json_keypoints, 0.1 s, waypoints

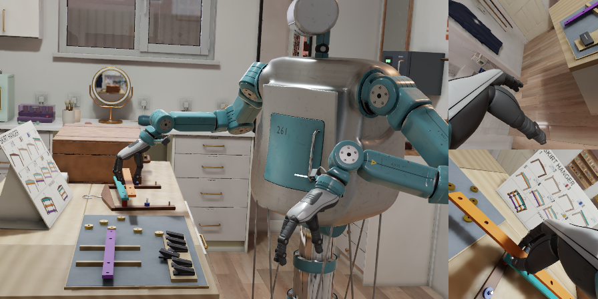R 281 -580 102, 0 -2 -100, 92 -40 0, 19, tips 15 29 124, 20 64 126, 3 63 126. L 380 291 125, 0 0 -100, -100 0 0, 96, tips 15 12 123, 21 -106 124, 4 -106 125. Base. Camera 1305 1147 530, -63 -76 -15, -78 63 5
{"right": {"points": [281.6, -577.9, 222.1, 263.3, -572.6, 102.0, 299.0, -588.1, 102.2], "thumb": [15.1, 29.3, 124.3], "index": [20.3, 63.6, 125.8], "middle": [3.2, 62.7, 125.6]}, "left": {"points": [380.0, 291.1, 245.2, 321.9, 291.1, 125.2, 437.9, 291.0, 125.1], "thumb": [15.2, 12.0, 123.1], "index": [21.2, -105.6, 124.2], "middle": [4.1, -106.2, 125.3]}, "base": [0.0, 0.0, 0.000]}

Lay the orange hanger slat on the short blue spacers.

{"right": {"points": [210.3, -651.7, 222.1, 198.8, -647.3, 102.1, 222.0, -656.2, 102.1], "thumb": [15.9, 44.0, 119.9], "index": [20.1, 55.4, 123.6], "middle": [3.8, 55.2, 122.8]}, "left": {"points": [380.6, 290.7, 246.3, 322.5, 290.7, 126.3, 438.5, 290.7, 126.2]}, "base": [-0.2, -0.2, 0.000]}
